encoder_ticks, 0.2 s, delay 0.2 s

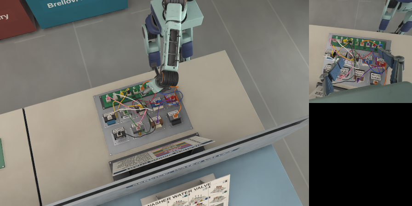R joints 31 39 7 71 -21 87 -42, 455 -306 236, -38 -14 -92, -38 93 1, 119. Torso joints 389. Base. Camera 1027 -538 1550, -34 15 -93, 34 94 3
2401,2496,2132,2857,1806,3041,1565,119,389,0,0,2048

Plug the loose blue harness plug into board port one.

2482,2477,2160,2892,1835,2918,1434,125,389,0,0,2048
